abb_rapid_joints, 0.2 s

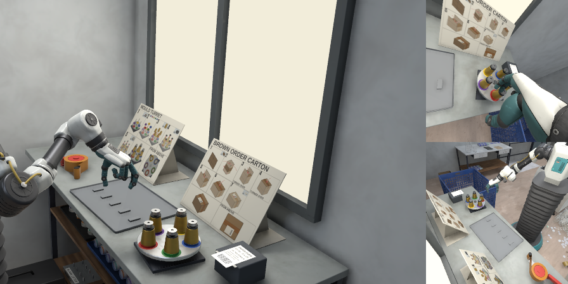R joints -8 42 128 8 -101 70, 358 -425 225, -2 0 -100, 59 -81 -1, 65, tips 14 6 124, 24 87 125, 6 87 125, -10 41 66, -22 39 59. Torso joints 438. Base. Camera -596 -1408 827, 79 52 -31, 57 -82 7
MoveAbsJ [-8.0,42.4,128.1,8.1,-101.0,69.6], vmax, fine, tool0;
g_MoveTo 65.4;
Set_thumb [14.5,6.2,124.3];
Set_index [23.9,86.5,125.2];
Set_middle [6.3,86.6,124.8];
Set_ring [-10.3,40.5,65.9];
Set_little [-21.6,39.4,59.3];
Set_torso [437.5];
Set_base [0.0,0.0,0.0];

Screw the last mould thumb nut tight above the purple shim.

MoveAbsJ [-7.1,41.1,127.8,7.2,-101.4,68.5], vmax, fine, tool0;
Set_thumb [14.4,5.5,124.3];
Set_index [23.9,86.2,125.1];
Set_middle [6.3,86.7,125.3];
Set_ring [-10.3,40.5,66.0];
Set_little [-21.3,39.4,59.4];
Set_base [0.0,0.1,0.0];
